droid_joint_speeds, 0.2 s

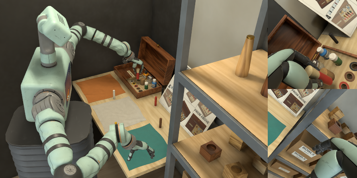R joints 34 81 -44 135 63 -73 81, 400 -258 202, 0 0 -100, 99 17 0, 81, tips 13 -10 103, 18 89 104, 3 90 105. L joints 17 89 -38 93 78 -34 37, 449 522 136, 0 0 -100, -99 -11 0, 10, tips 12 -24 104, 19 -49 106, 4 -44 105. Torso joints 298. Base. Camera 313 -1149 1218, 5 81 -59, 100 -6 0

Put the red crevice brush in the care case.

[0.00, 0.00, 0.00, 0.00, 0.00, 0.00, 0.00, 0.00, 0.000, 0.000, 0.000, 0.000, 0.000, 0.000, 0.000, 0.000, 0.000, 0.07, -0.05, -0.05, -0.60, 0.77, 0.12, -0.97, 1.00, 0.000, -0.005, -0.003, -0.002, 0.007, -0.005, 0.000, 0.000, 0.000, 0.000, 0.000, 0.000, 0.00]
